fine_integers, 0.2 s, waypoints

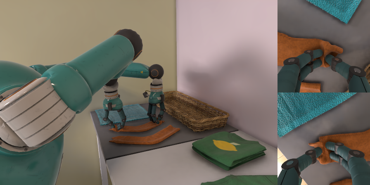R 434 191 797, 8 9 -99, 72 -69 0, 10, tips 0 -12 145, 12 12 147, -12 20 145. L 628 124 798, 0 0 -100, 98 19 0, 5, tips 0 12 145, 12 -10 146, -12 -10 146. Base. Camera 52 -648 1181, 51 82 -24, 84 -54 -6
43405,19067,79742,-28373,-12150,-1757,1047,0,-1199,14523,1152,1157,14671,-1152,1958,14474,62765,12408,79778,-20036,-24160,-6,534,0,1203,14531,1151,-1041,14634,-1152,-1040,14630,0,0,0

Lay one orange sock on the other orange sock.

43740,18662,79437,-28382,-12146,-1722,0,0,447,13664,1152,-191,14060,-1152,734,14221,62463,12457,79422,-20002,-24140,18,0,0,-502,13720,1151,309,14079,-1151,308,14075,6,-4,-1
